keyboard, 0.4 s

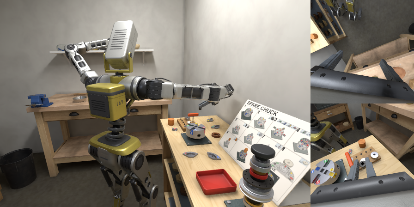R 314 347 1091, -79 58 19, 21 -4 98, 19. L -327 98 1296, 0 100 0, -87 0 50, 110. Base. Camera 509, -1 28 96, 100 3 0

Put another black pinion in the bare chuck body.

R> a22 r4 s16 i8 q32 l9 x19
